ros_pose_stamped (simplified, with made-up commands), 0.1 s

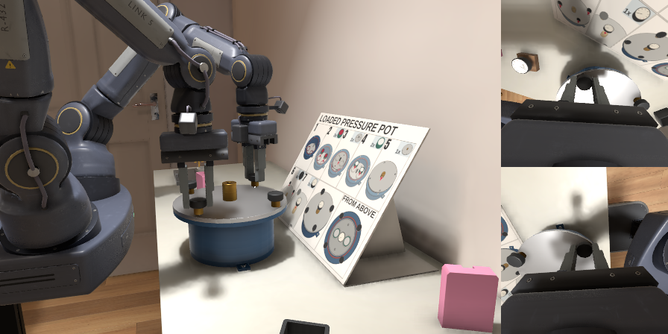R 321 -205 132, 0 0 -100, -100 4 0, 29. L 457 -53 132, 0 0 -100, 40 -92 0, 29. Base. Camera 288 -844 327, 19 96 -21, 98 -20 -3
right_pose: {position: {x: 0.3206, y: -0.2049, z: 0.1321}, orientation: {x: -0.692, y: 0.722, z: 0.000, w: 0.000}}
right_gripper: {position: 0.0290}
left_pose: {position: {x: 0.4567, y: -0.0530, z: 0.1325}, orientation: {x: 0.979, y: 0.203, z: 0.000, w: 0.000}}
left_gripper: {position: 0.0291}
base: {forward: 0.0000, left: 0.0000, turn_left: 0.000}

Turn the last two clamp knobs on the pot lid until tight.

right_pose: {position: {x: 0.3204, y: -0.2046, z: 0.1317}, orientation: {x: -0.485, y: 0.874, z: 0.000, w: 0.000}}
right_gripper: {position: 0.0200}
left_pose: {position: {x: 0.4576, y: -0.0528, z: 0.1318}, orientation: {x: 0.999, y: -0.051, z: 0.000, w: 0.000}}
left_gripper: {position: 0.0195}
base: {forward: -0.0001, left: -0.0001, turn_left: 0.000}
